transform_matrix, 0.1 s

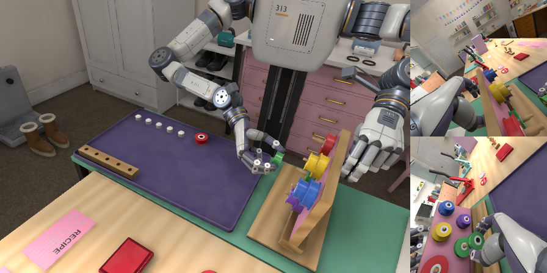R 544 88 93, 9 99 -11, 87 -13 -48, 35, tips 15 21 124, 24 72 125, 6 72 125, -10 43 56, -22 41 51. L 587 237 163, 28 -16 -95, -96 4 -29, 47, tips 15 -16 124, 24 -78 126, 7 -77 125, -10 -40 66, -21 -39 59. Base. Camera 1085 122 535, -73 -31 -60, -43 90 6
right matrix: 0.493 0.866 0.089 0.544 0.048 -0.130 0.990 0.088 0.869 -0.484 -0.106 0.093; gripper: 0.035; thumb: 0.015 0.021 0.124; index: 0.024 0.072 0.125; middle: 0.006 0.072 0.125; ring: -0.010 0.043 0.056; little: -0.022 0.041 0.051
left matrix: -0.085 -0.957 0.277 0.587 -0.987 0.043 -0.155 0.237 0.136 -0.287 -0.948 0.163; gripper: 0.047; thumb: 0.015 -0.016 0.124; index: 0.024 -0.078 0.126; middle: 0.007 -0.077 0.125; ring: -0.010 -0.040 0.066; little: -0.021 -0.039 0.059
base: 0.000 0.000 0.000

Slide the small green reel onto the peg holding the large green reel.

right matrix: 0.494 0.865 0.089 0.545 0.041 -0.126 0.991 0.109 0.868 -0.486 -0.098 0.086; gripper: 0.020; thumb: 0.016 0.032 0.122; index: 0.023 0.066 0.124; middle: 0.006 0.067 0.123
left matrix: -0.086 -0.957 0.277 0.587 -0.987 0.044 -0.155 0.236 0.137 -0.287 -0.948 0.162; gripper: 0.046; thumb: 0.015 -0.015 0.125
